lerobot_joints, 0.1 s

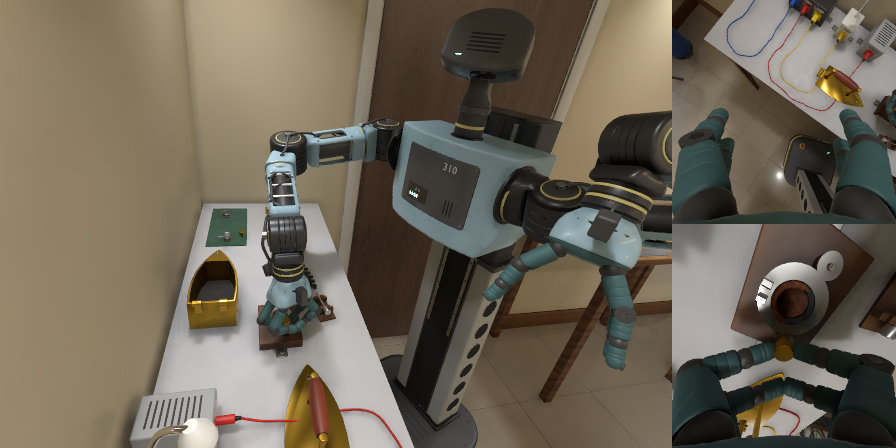R joints 84 17 -99 85 89 -72 -119, 466 13 40, -2 13 -99, -99 -14 0, 12, tips 19 -14 109, 19 14 109, -19 5 105, -19 -6 104. L joints 70 121 -33 140 -68 86 -46, 316 376 317, 42 8 -90, 27 -96 4, 112, tips 19 66 131, 19 -66 131, -19 -66 131, -19 66 131. Torso joints 663. Base. Camera 720 496 583, -51 -73 -46, -84 53 10
{"right_j1.pos": 84.5, "right_j2.pos": 16.5, "right_j3.pos": -99.2, "right_j4.pos": 85.5, "right_j5.pos": 89.1, "right_j6.pos": -72.1, "right_j7.pos": -119.4, "right_grip.pos": 10, "right_thumb_x.pos": 18.6, "right_thumb_y.pos": -13.8, "right_thumb_z.pos": 108.9, "right_index_x.pos": 18.6, "right_index_y.pos": 13.9, "right_index_z.pos": 108.9, "right_middle_x.pos": -18.6, "right_middle_y.pos": 5.3, "right_middle_z.pos": 104.6, "right_ring_x.pos": -18.6, "right_ring_y.pos": -5.6, "right_ring_z.pos": 104.4, "left_j1.pos": 70.1, "left_j2.pos": 120.7, "left_j3.pos": -32.8, "left_j4.pos": 139.8, "left_j5.pos": -68.5, "left_j6.pos": 86.1, "left_j7.pos": -46.1, "left_grip.pos": 100, "left_thumb_x.pos": 18.6, "left_thumb_y.pos": 66.1, "left_thumb_z.pos": 131.0, "left_index_x.pos": 18.6, "left_index_y.pos": -66.1, "left_index_z.pos": 131.0, "left_middle_x.pos": -18.6, "left_middle_y.pos": -66.1, "left_middle_z.pos": 131.0, "left_ring_x.pos": -18.6, "left_ring_y.pos": 66.1, "left_ring_z.pos": 131.0, "t1.pos": 662.6, "forward.pos": 0.0, "left.pos": 0.0, "turn_left.pos": 0.0}

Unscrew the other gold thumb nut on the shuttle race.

{"right_j1.pos": 84.4, "right_j2.pos": 15.9, "right_j3.pos": -99.0, "right_j4.pos": 84.2, "right_j5.pos": 91.8, "right_j6.pos": -74.4, "right_j7.pos": -144.6, "right_grip.pos": 12, "right_thumb_x.pos": 18.6, "right_thumb_y.pos": -15.8, "right_thumb_z.pos": 108.9, "right_index_x.pos": 18.6, "right_index_y.pos": 16.0, "right_index_z.pos": 109.0, "right_middle_x.pos": -18.6, "right_middle_y.pos": 7.3, "right_middle_z.pos": 104.7, "right_ring_x.pos": -18.6, "right_ring_y.pos": -7.7, "right_ring_z.pos": 104.5, "left_j1.pos": 70.0, "left_j2.pos": 120.6, "left_j3.pos": -32.8, "left_j4.pos": 139.8, "left_j5.pos": -68.5, "left_j6.pos": 86.2, "left_j7.pos": -46.1, "left_grip.pos": 100, "left_thumb_x.pos": 18.6, "left_thumb_y.pos": 66.1, "left_thumb_z.pos": 131.0, "left_index_x.pos": 18.6, "left_index_y.pos": -66.2, "left_index_z.pos": 131.0, "left_middle_x.pos": -18.6, "left_middle_y.pos": -66.2, "left_middle_z.pos": 131.0, "left_ring_x.pos": -18.6, "left_ring_y.pos": 66.2, "left_ring_z.pos": 131.0, "t1.pos": 662.5, "forward.pos": 0.0, "left.pos": 0.0, "turn_left.pos": 0.0}
